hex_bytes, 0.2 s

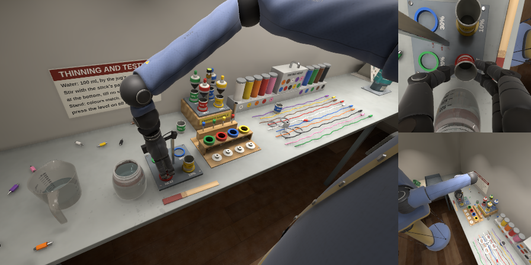R -101 624 529, 15 99 9, 47 1 -88, 36, tips 0 -30 177, 15 30 178, -15 28 178. Base. Camera 695, 4 63 77, 100 -7 0

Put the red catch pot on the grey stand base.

806802833800800800DC48008008008008008008007E97F8800800800
